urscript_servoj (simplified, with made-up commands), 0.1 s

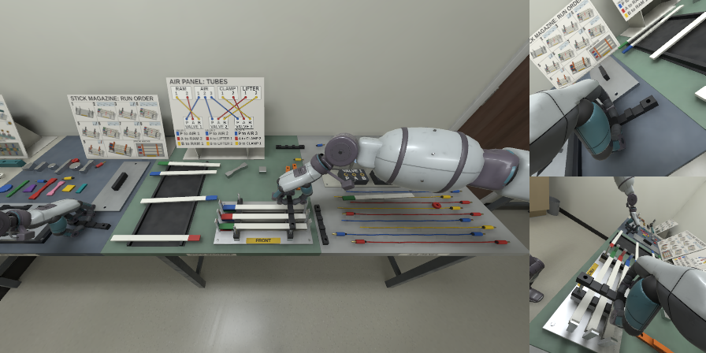R joints 100 56 -94 118 100 -48 -35, 543 -87 914, -5 3 -100, 1 100 3, 4, tips 25 41 132, 27 75 134, 9 56 79. L joints 102 99 -111 100 90 -20 -7, 510 674 818, 1 0 -100, -100 10 -1, 4, tips 24 -40 132, 27 -74 134, 9 -56 78. Torso joints 476. Base. Head 0 48. Camera 197 -1 1436, 67 0 -74, 0 -100 0
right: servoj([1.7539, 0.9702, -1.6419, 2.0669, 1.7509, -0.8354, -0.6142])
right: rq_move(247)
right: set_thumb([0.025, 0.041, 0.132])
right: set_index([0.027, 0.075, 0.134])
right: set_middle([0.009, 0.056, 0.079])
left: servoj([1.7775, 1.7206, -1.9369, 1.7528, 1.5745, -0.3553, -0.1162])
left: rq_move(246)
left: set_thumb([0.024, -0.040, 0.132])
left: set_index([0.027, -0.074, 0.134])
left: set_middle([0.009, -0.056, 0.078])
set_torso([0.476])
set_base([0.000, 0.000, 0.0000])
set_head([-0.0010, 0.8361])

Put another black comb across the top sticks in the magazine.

right: servoj([1.7436, 0.9671, -1.6438, 2.0602, 1.7481, -0.8316, -0.6194])
right: rq_move(255)
right: set_thumb([0.025, 0.046, 0.130])
right: set_index([0.027, 0.070, 0.132])
left: servoj([1.7762, 1.7186, -1.9391, 1.7499, 1.5746, -0.3550, -0.1171])
left: rq_move(255)
left: set_thumb([0.025, -0.046, 0.130])
left: set_index([0.027, -0.068, 0.132])
set_base([0.000, 0.000, -0.0001])
set_head([-0.0004, 0.8348])
